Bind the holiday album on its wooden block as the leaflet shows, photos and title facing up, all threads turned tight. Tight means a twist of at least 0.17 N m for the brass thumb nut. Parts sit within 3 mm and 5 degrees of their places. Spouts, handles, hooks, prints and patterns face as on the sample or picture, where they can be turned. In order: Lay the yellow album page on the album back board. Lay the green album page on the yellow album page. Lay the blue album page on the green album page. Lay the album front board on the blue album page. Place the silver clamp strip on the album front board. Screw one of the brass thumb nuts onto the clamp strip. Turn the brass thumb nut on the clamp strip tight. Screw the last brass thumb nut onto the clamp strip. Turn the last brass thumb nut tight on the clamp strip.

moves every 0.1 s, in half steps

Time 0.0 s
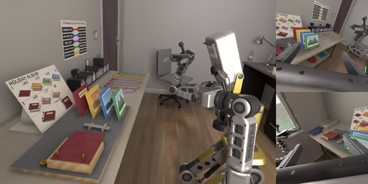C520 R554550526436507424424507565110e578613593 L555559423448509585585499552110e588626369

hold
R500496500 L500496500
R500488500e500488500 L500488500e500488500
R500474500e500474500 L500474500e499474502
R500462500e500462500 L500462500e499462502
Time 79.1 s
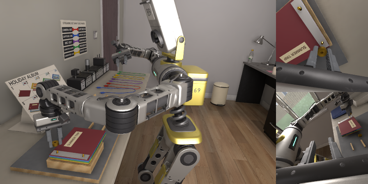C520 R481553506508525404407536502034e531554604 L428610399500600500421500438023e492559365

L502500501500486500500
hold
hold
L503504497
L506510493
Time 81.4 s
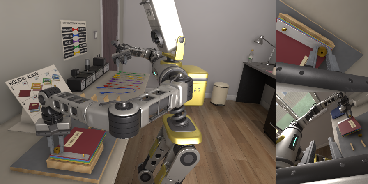C520 R481553506508525404407536502034e531554604 L430616397500600500402500482023e494562363

L500502500500612500500
L500502500500612500500e500494500
Re498502501 L500502500500610500500
L500502500500610500500
L500502500500612500500
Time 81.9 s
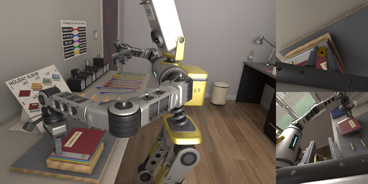C520 R481554506508525404407536502034e531554604 L430616397500600500442500581023e494561364

L500502500500612500500e500494500
L500502500500612500500
L500502500500612500500
L500502500500610500500
L500502500500610500500
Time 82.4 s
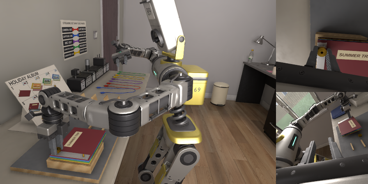C520 R481554506508525404407536502034e531553604 L430616397500600500539500592023e494561364

L500502500500612500500
L500502500500612500500
L501502498500612500500
L501502498500612500500
L501502498500610500500
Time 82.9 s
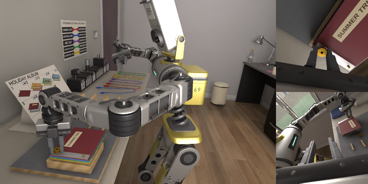C520 R481553506508525404407536502034e531553604 L430616397500600500599500514023e494561363

L500502500500610500500
L500502500500612500500e498490499
L500502500500612500500
L500502500500610500500
L500502500500610500500
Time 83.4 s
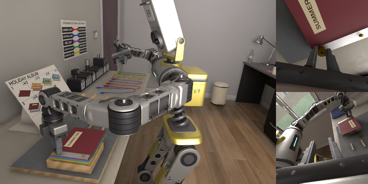C520 R481553506508525404407536502034e531555604 L430616397500600500564500423023e494560363

L498502499500612500500
L498502499500612500500
L498502499500612500500
L500502500500604500500
L500502500500566500500
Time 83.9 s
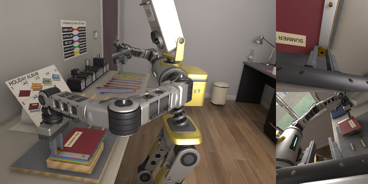C520 R481553506508525404407536502034e531555604 L430616397500600500472500404023e494560363

hold
L500502500500504500500
hold
hold
L500502500500500500512
hold
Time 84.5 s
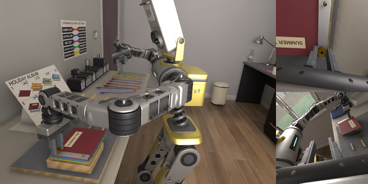C520 R481553506508525404407536502034e531555604 L430616397500600500468500405035e494560363

hold
hold
L500498500500492500500
L500500500500454500500
L500500500500412500500
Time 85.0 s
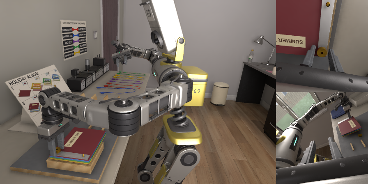C520 R481553506508525404407536502034e531555604 L430616397500600500481500402035e494560363

L500500500500392500500e500494500
L498500499500388500500
L498500499500388500500
L500502500500388500500
L500498500500388500500
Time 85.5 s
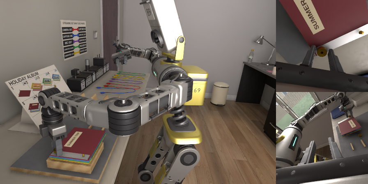C520 R481554506508525404407536502034e531554604 L430617397500600500566500425035e494560364

L500498500500388500500
L500500500500386500500
L500500500500386500500
L502500501500388500500
L502500501500388500500e500498500
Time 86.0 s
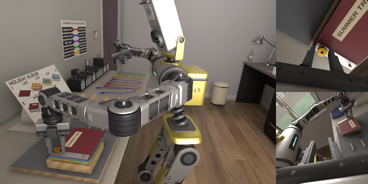C520 R481553506508525404407536502034e531554604 L430616397500600500596500529035e494561363

Re498502499 L500500500500388500500
L498500499500388500500e498498501
L500500500500388500500
L499498502500388500500
L502502501500388500500
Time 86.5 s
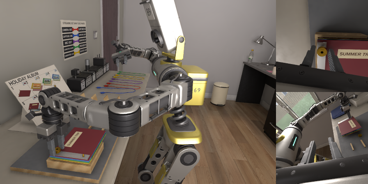C520 R481553506508525404407536502034e531554604 L430616397500600500524500597035e494561363

L500500500500388500500
L500500500500388500500
L500500500500388500500
L500500500501388498500e498496501
L500500500501388498500
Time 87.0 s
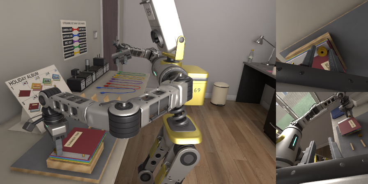C520 R481554506508525404407536502034e531554604 L430616397500600501429500571035e494561363

L500500500498388499500
L500500500498388499500
L500500500500388500500
L500500500500388500500
L500500500500388500500
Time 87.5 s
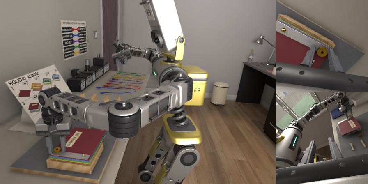C520 R481553506508525404407536502034e531554604 L430616397500600500403500475035e494562364

L500500500500394500500
L500500500500432500500e500496500
hold
hold
L500502500500500500465
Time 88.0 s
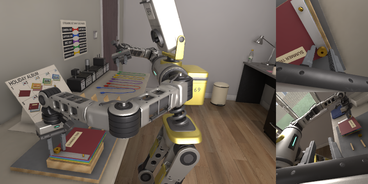C520 R481553506508525404407536502034e531553604 L430616397500600500427500431035e494562364

hold
hold
hold
L500500500500508500500
L500500500500546500500
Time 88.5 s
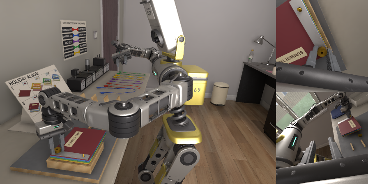C520 R481553506508525404407536502034e531553604 L430616397500600500423500436025e494562364

L500500500500588500500
L500500500500608500500
L500500500500612500500
L500500500500612500500
L500500500500612500500
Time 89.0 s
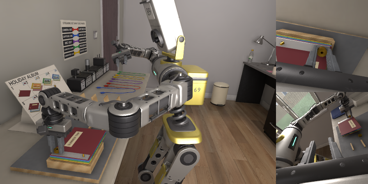C520 R481553506508525404407536502034e531553604 L430616397500600500404500529025e494562364

L500500500500612500500
L500500500500612500500
L500500500500612500500
L500500500500612500500e501490498
L500500500500614500500
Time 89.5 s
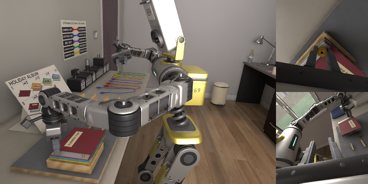C520 R481554506508525404407536502034e531554604 L430617397500600500466500594025e494561364

L500500500500614500500
L500500500500612500500
L500500500500612500500
L500500500500612500500
L500500500500612500500
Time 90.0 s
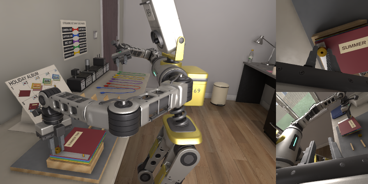C520 R481553506508525404407536502034e531555604 L430617397500600500571500570025e494561363

L500500500500612500500
L500500500500612500500
L500500500500612500500
L500500500500612500500
L500500500501612498500e500490500
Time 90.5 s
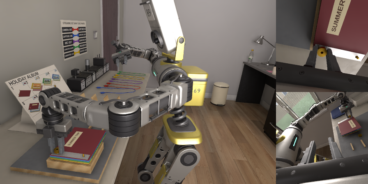C520 R481553506508525404407536502034e531555604 L430617397500600500597500475025e494561363

L500500500500614500500
L500500500500614500500
L500500500500612500500
L500500500500612500500
L500500500500612500500
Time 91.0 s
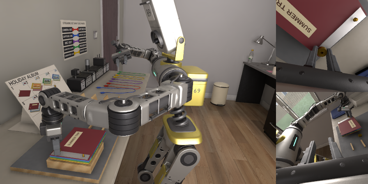C520 R481553506508525404407536502034e531555604 L430617397500600500528500404025e494560363

L500500500500612500500
L500500500500604500500
L500500500500566500500
L500500500500526500500
hold
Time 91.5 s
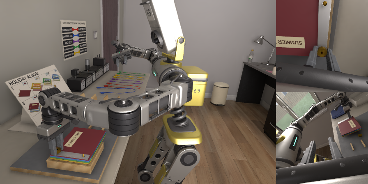C520 R481553506508525404407536502034e531555604 L430617397500600500468500405025e494560363

hold
L500500500500500500511
hold
hold
hold
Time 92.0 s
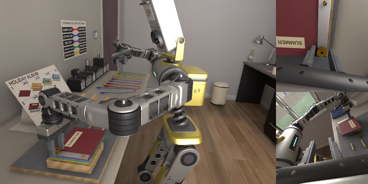C520 R481553506508525404407536502034e531555604 L430617397500600500468500405036e494560363

L500500500500492500500
L500500500500454500500
L500500500500412500500
L500500500500392500500e500496500
L500500500500388500500
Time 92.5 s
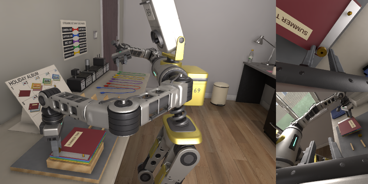C520 R481553506508525404407536502034e531554604 L430617397500600500530500405036e494560363

L500500500500388500500
L500502500500388500500
L500500500500388500500
L500500500500388500500
L500500500500388500500
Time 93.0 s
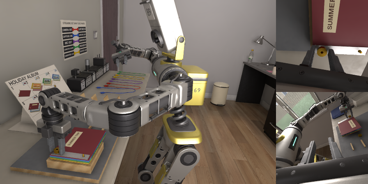C520 R481553506508525404407536502034e531554604 L430617397500600500597500477036e494561364

L500500500500388500500e498496501
L500500500500388500500
L500500500500386500500
L502502501500386500500
L500500500500388500500
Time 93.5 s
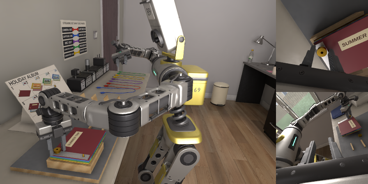C520 R481553506508525404407536502034e531553604 L430617397500600500569500572036e494561364

L500498500500388500500
L500498500500388500500
L500500500500388500500e501494498
L500502500500388500500
L500500500500388500500
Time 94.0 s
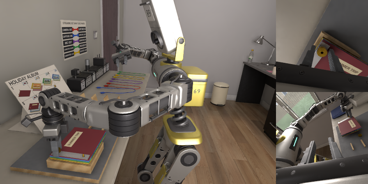C520 R481554506508526404407536502034e531555604 L430617397500600500483500599036e494561363

L500498500500388500500
L500500500500388500500
L500500500500388500500
L500500500501388498500
L500500500501388498500
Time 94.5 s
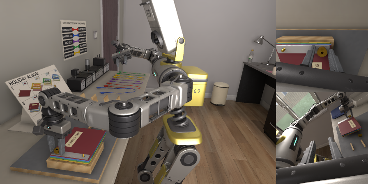C520 R481553506508525404407536502034e531555604 L430617397500600501404500526036e494561363

L500500500498388499500
L500500500498388499500
L500500500500388500500
L500500500500394500500e500496500
L500500500500432500500
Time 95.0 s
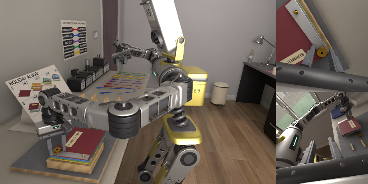C520 R481553506508525404407536502034e531555604 L430617397500600500424500435036e494562364

hold
hold
L500500500500500500465
hold
hold
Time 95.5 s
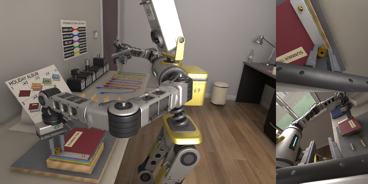C520 R481553506508525404407536502034e531554604 L430617397500600500427500431024e494562364

hold
L500500500500508500500
L500500500500546500500
L500500500500588500500
L500500500500608500500
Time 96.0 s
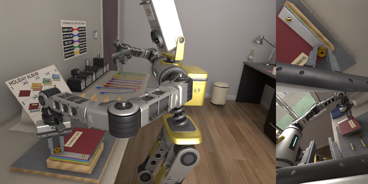C520 R481553506508525404407536502034e531554604 L430617397500600500405500468024e494562364

L500500500500612500500
L500500500500612500500
L500500500500612500500
L500500500500612500500
L500500500500612500500
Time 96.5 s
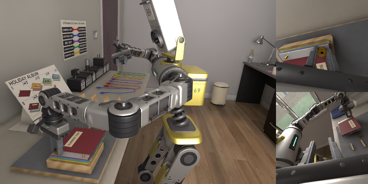C520 R481553506508525404407536502034e531554604 L430617397500600500424500565024e494562364

L500500500500612500500e500494500
L500500500500612500500
L500500500500612500500
L500500500500614500500
L500500500500614500500
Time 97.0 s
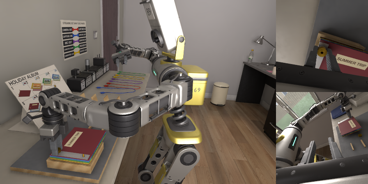C520 R481553506508525404407536502034e531554604 L430617397500600500517500599024e494561364

L500500500500612500500
L500500500500612500500
L500500500500612500500
L500500500500612500500
L500500500500612500500
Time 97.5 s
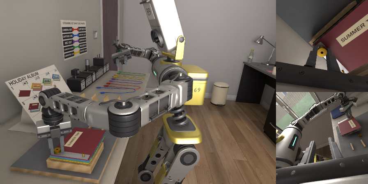C520 R481553506508525404407536502034e531554604 L430617397500600500593500536024e494561364

L500500500500612500500e501490498
L500500500500612500500
L500500500500612500500
L500500500500614500500
L500500500500614500500
